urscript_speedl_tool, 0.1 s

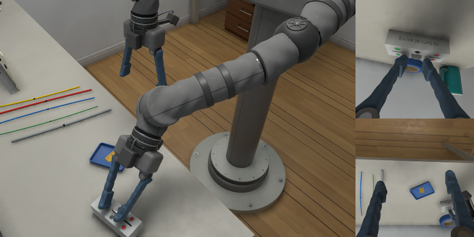R -89 528 650, -8 99 -10, 79 0 -62, 124. L -138 633 334, -41 74 -53, 79 0 -62, 31. Camera 694, 1 72 70, 100 -1 0

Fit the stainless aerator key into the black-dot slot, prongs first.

speedl(in_tool([0.000, 0.000, 0.000, 0.00, 0.00, 0.00]), a=5) # right
rq_move(0) # right
speedl(in_tool([-0.047, 0.026, -0.194, 0.00, 0.00, 0.00]), a=5) # left
rq_move(125) # left
